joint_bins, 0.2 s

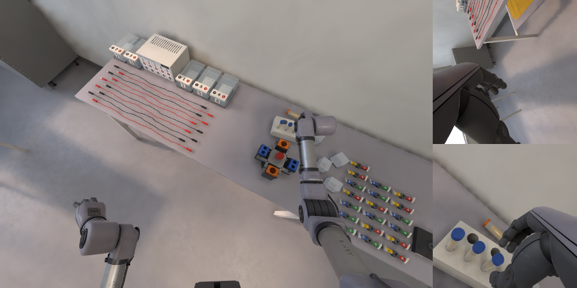R joints 21 15 72 2 -59 21, 595 -432 165, 0 0 -100, 92 -39 0, 38, tips 15 21 125, 23 74 125, 5 74 125, -11 40 66, -27 37 59. L joints -40 15 137 -35 -85 0, 189 448 262, -34 69 -64, -94 -21 27, 96, tips 15 12 123, 26 -105 124, 5 -106 125, -16 -106 122, -40 -102 103. Torso joints 649. Base. Camera 216 -2 917, 36 -1 -93, -3 -100 0

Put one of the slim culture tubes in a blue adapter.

137 131 116 135 131 120 92 127 127 128 128 129 128 128 129 128 128 128 128 128 128 128 128 128 128 128 128 128 255 128 128 128 128 128 128 128 128 128 128 128 128 128 128 128 128 128 128 128
